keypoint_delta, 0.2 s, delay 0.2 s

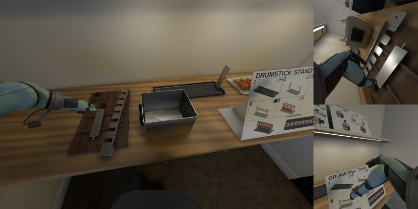R 482 104 154, -31 63 71, 73 -33 60, 81, tips 13 -10 103, 18 89 104, 3 90 105. L -298 362 298, -7 90 42, -99 0 -15, 32, tips 13 -9 105, 13 -70 106, 5 -36 63. Base. Head 0 38. Camera 1345, 0 73 69, 100 0 0

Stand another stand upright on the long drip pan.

R500500501500500499499500499t500500500 L503501497497501499506501500t500500500i500500500m500500499 B500500500
